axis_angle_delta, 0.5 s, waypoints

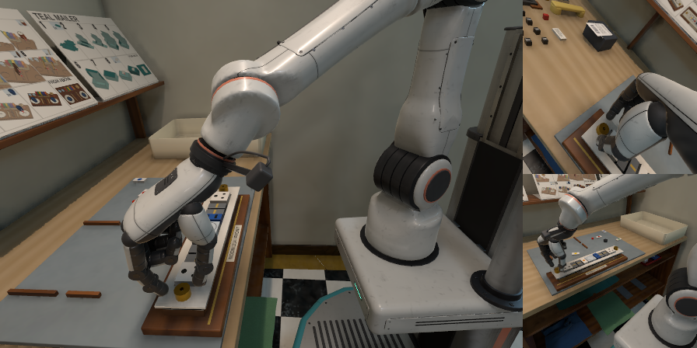R 513 205 95, 0 0 -100, 97 26 0, 19, tips 21 38 177, 21 95 178, 9 62 105, -14 57 94, -30 56 85. Base. Camera 371 519 429, 1 -90 -45, -100 2 -6

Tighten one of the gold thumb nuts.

position: 0.1 -0.1 -0.4; gripper: 1.1; thumb: 0.1 0.7 -0.2; index: 0.1 -0.6 -0.1; middle: 0.0 0.0 -0.2; ring: 0.0 0.0 -0.1; little: 0.1 0.0 -0.2
base: 0.0 0.0 0.0
